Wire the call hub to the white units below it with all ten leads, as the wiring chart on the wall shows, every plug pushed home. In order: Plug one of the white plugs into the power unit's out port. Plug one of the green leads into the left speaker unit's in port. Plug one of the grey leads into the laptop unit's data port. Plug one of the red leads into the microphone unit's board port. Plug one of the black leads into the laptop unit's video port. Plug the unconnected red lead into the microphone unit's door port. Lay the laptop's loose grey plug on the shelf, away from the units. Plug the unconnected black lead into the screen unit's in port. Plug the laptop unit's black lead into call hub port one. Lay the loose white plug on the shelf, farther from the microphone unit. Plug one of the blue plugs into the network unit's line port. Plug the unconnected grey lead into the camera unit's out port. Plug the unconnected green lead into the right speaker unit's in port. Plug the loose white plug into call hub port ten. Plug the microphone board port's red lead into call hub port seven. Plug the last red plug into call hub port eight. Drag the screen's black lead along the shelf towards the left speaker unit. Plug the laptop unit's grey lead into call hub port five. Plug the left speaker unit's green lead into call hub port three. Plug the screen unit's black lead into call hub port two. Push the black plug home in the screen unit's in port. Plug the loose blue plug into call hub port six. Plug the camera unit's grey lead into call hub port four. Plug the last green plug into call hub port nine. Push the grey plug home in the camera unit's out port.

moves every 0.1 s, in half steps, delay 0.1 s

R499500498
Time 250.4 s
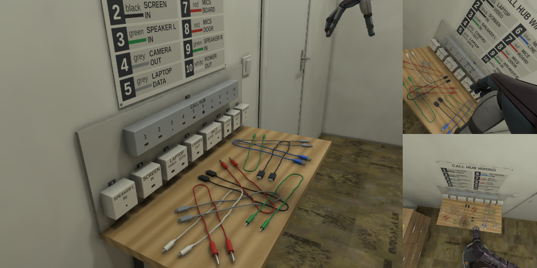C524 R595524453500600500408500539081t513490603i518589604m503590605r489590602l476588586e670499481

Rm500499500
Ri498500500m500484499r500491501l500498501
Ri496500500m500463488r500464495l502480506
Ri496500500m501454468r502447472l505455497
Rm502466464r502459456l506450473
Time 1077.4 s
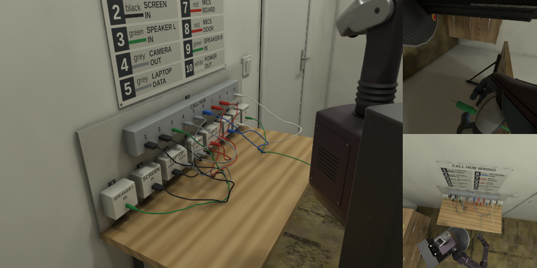C524 R602668478434558548441500420014t514521591i514558592m506536562r492534555l482533549e680606433

hold
hold
R497500499
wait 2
R496502497t501505500i501495500
hold
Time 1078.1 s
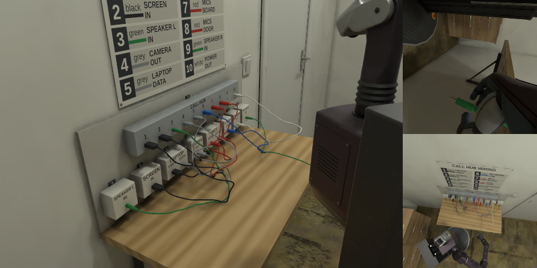C524 R601668479434558548441500420014t514521591i514558592m506536562r492534555l482533549e679607434

Ri501495500
R499500498i500495500
Rt500501500i500495500
Rt500502500i500495500
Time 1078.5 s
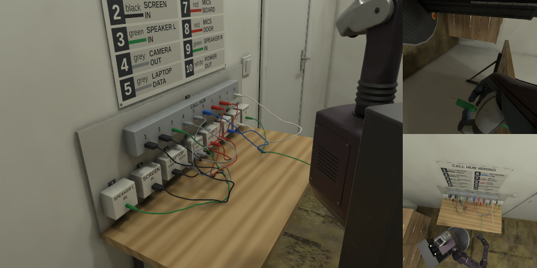C524 R601668478434558548441500420006t515525591i515552592m506536562r492534555l482533549e679607434

Rt500503500i501495500
Rt500503500i501495500
Rt500503498i501496498
Rt501512492i502488491m500500498r500501498l501500499
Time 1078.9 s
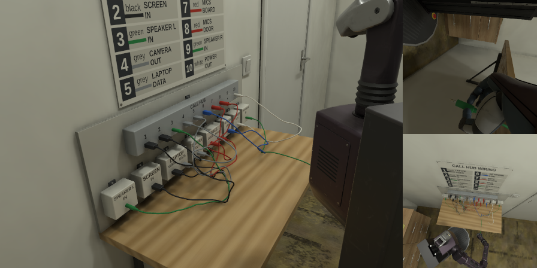C524 R601668478434558548441500420002t515527591i516547593m506536562r492534555l482533549e679607434

Rt503520486i504482484m500500497r500500497l501500498
Rt503522485i504480483
Rt503521488i503481486m500500497r500500498l501500498
Rt502516491i503485490r500500498l501500498
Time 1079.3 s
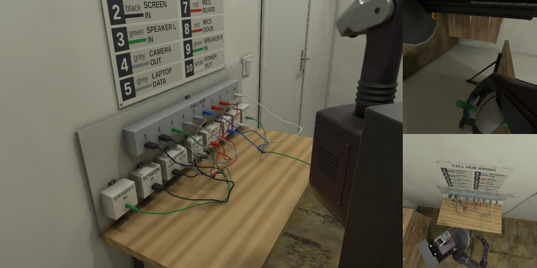C524 R601668478434558548441500420001t515528590i516546592m506536560r492534553l482533548e679607434

R499490498498500496500t502512494i502489493m500500497r500500498
R503474496493500490500r500500498l500500498
R506454495487500482500m500500497r500500498l500500498
R511438495482500475500
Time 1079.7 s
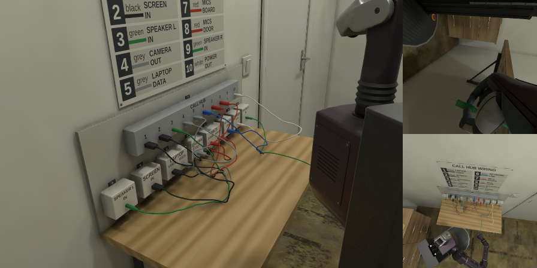C524 R601666478436561547441500420001t515528591i516546592m506536556r492534551l483533546e680605435

R509426496477500471500m500500498r499501498l500501499
R505420497476500469500t502513493i503487492m500501498
R497416504476500469500l500501499
R485412511479498470500r500501499l500501499
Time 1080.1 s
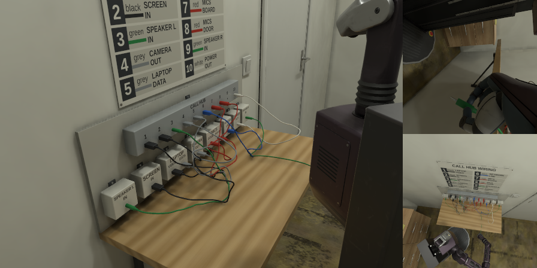C524 R604653477449577538440500420001t515528590i515546592m506537554r492534548l482534544e682595438

R471412518481496474500t501515492i503486490
R461412525483494477500t502517490i504484488r500501499
R457416527483492479500t502519488i504482486r500501499e448476571
R456416528485492478500t502515491i504485489m500501499e444454573
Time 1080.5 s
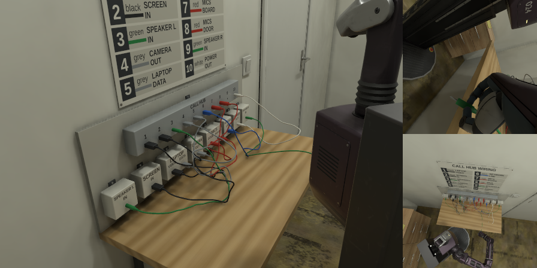C524 R600636480464590526442500418001t515528590i516546592m506537553r492535547l482535543e677591448

R458422524488494479500t501511494i502489492r500501499e443442567
R467436520490496485500e454444548
R479458512493496490500e466462532
R489478505
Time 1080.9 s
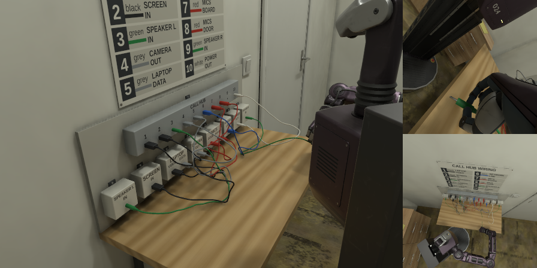C524 R593621485476596516446500416002t515528590i517546592m506538552r492536547l482535543e666581461

hold
hold
hold
R496502500504492498500e494492505
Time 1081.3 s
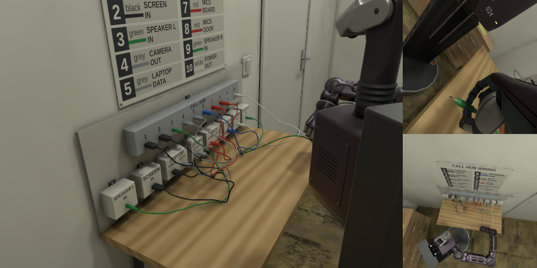C524 R592618486478597514447500415002t515528590i517546592m506538552r492536546l482535543e664579463

R490504502507482497500
R487504506509472496500e475472518
R486504507512464497500
R486504507514462496500
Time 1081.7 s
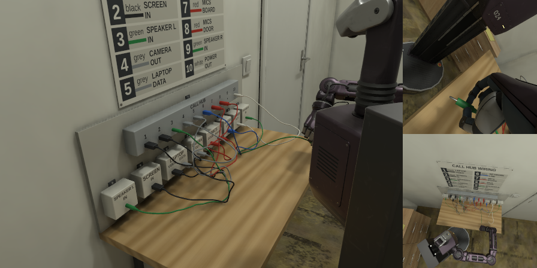C524 R590619487478596515460505409002t515528590i517546592m506538552r492536546l482535543e661576465

R485506505515462495500e461450521
R486504507514462493500e463442515
R486504507514462493500e460450514
R484504508514462493500t502511494m500499501e460464514
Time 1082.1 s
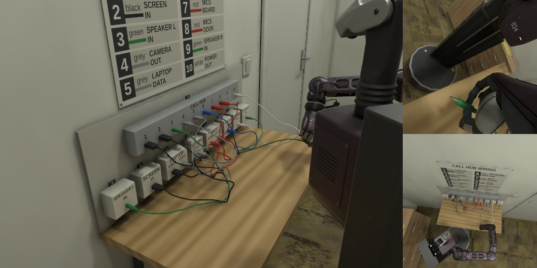C524 R587620489476595518486515402002t515528590i517546592m506538552r492536546l482535543e654567469

R484504508515462495500e461466512
R486506507514460496500e460466510
R486506507513460494500e460466508
R484504508514462493500e457464507
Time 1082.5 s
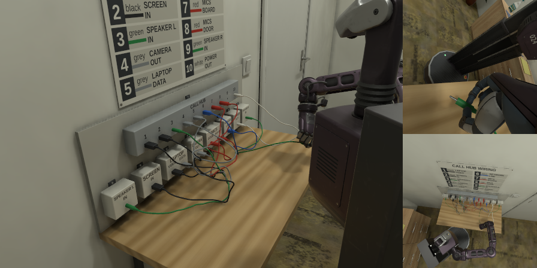C524 R584622491474594520514525404001t515528590i517546592m506537553r492536546l482535543e646560472

R484504508515462495500e457458503
R486504507515462495500e455456499
R486504507513462494500e460466499
R486504507514462493500e457468498
